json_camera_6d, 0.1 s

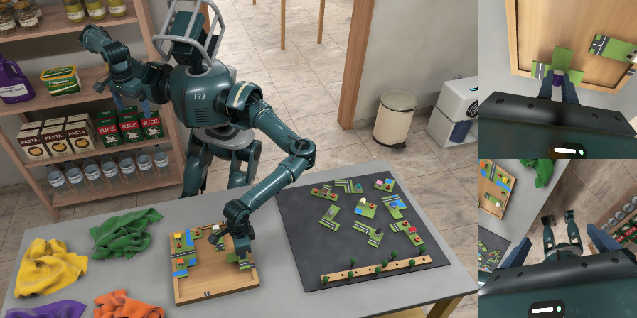R -353 -164 1207, 8 72 69, -87 -29 40, 110. L 10 304 1171, 8 72 69, -21 -66 72, 17. Base. Camera 1090, -8 -72 -69
{"right": {"position": [-0.353, -0.164, 1.207], "rotation": [-0.492, 0.626, -0.605, -0.867, -0.292, 0.403], "gripper": 0.110}, "left": {"position": [0.010, 0.304, 1.171], "rotation": [-0.976, 0.197, -0.097, -0.205, -0.661, 0.722], "gripper": 0.017}, "base": [0.000, 0.000, 0.000]}

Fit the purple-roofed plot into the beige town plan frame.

{"right": {"position": [-0.353, -0.164, 1.207], "rotation": [-0.492, 0.626, -0.604, -0.867, -0.292, 0.404], "gripper": 0.110}, "left": {"position": [0.010, 0.305, 1.173], "rotation": [-0.975, 0.197, -0.098, -0.206, -0.661, 0.722], "gripper": 0.000}, "base": [0.000, 0.000, 0.000]}
